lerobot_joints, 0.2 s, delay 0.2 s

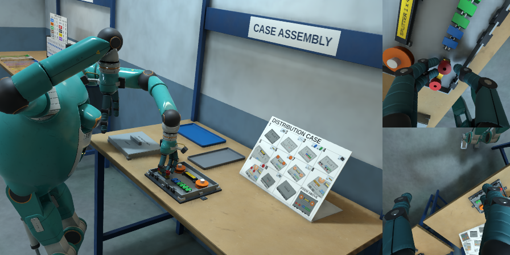R joints 119 110 -70 113 122 -115 -53, 298 -400 381, 1 0 -100, 0 100 0, 126, tips 0 -75 146, 12 74 147, -12 74 147. L joints 103 21 -91 73 -83 74 -50, 485 -54 49, 0 0 -100, -52 -85 0, 26, tips 0 22 146, 12 -21 147, -12 -21 147. Torso joints 467. Base. Camera 488 -1497 780, 5 94 -34, 100 -2 9
{"right_j1.pos": 119.1, "right_j2.pos": 109.8, "right_j3.pos": -69.7, "right_j4.pos": 113.0, "right_j5.pos": 122.1, "right_j6.pos": -115.0, "right_j7.pos": -53.1, "right_grip.pos": 100, "right_thumb_x.pos": 0.0, "right_thumb_y.pos": -74.9, "right_thumb_z.pos": 145.6, "right_index_x.pos": 11.5, "right_index_y.pos": 73.7, "right_index_z.pos": 146.7, "right_middle_x.pos": -11.5, "right_middle_y.pos": 73.7, "right_middle_z.pos": 146.7, "left_j1.pos": 103.2, "left_j2.pos": 21.5, "left_j3.pos": -90.7, "left_j4.pos": 72.9, "left_j5.pos": -83.2, "left_j6.pos": 74.0, "left_j7.pos": -49.7, "left_grip.pos": 21, "left_thumb_x.pos": 0.0, "left_thumb_y.pos": 22.2, "left_thumb_z.pos": 146.1, "left_index_x.pos": 11.5, "left_index_y.pos": -21.1, "left_index_z.pos": 146.6, "left_middle_x.pos": -11.5, "left_middle_y.pos": -20.9, "left_middle_z.pos": 146.8, "t1.pos": 467.1, "forward.pos": 0.0, "left.pos": 0.0, "turn_left.pos": 0.0}

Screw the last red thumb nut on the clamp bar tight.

{"right_j1.pos": 119.1, "right_j2.pos": 109.8, "right_j3.pos": -69.6, "right_j4.pos": 113.0, "right_j5.pos": 122.1, "right_j6.pos": -115.1, "right_j7.pos": -53.1, "right_grip.pos": 100, "right_thumb_x.pos": 0.0, "right_thumb_y.pos": -74.9, "right_thumb_z.pos": 145.6, "right_index_x.pos": 11.5, "right_index_y.pos": 73.6, "right_index_z.pos": 146.8, "right_middle_x.pos": -11.5, "right_middle_y.pos": 73.6, "right_middle_z.pos": 146.8, "left_j1.pos": 104.0, "left_j2.pos": 21.6, "left_j3.pos": -92.0, "left_j4.pos": 72.8, "left_j5.pos": -82.0, "left_j6.pos": 73.0, "left_j7.pos": -1.7, "left_grip.pos": 21, "left_thumb_x.pos": 0.0, "left_thumb_y.pos": 22.1, "left_thumb_z.pos": 146.1, "left_index_x.pos": 11.5, "left_index_y.pos": -20.9, "left_index_z.pos": 146.5, "left_middle_x.pos": -11.5, "left_middle_y.pos": -20.5, "left_middle_z.pos": 146.7, "t1.pos": 467.1, "forward.pos": 0.0, "left.pos": 0.0, "turn_left.pos": 0.0}
